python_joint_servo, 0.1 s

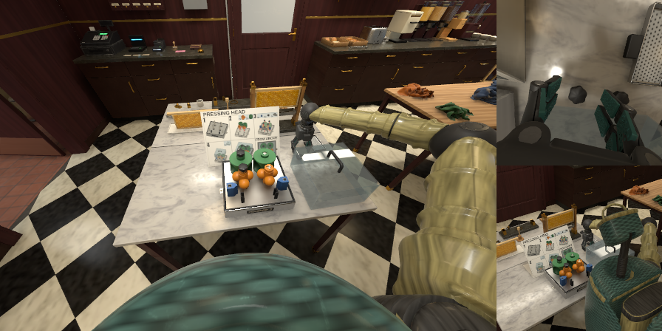R joints 95 52 72 88 90 77 41, 822 -378 69, 2 -5 -100, -8 -100 5, 70. Torso joints 630. Base. Camera 129 -9 698, 68 -7 -73, -10 -100 0
arm.servo_j([1.652, 0.905, 1.261, 1.543, 1.577, 1.339, 0.711])
arm.gripper.move(0.070)
torso.move(0.630)
base.move(0.000, 0.000, 0.000)

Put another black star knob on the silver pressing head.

arm.servo_j([1.627, 0.860, 1.262, 1.438, 1.707, 1.432, 0.613])
arm.gripper.move(0.059)
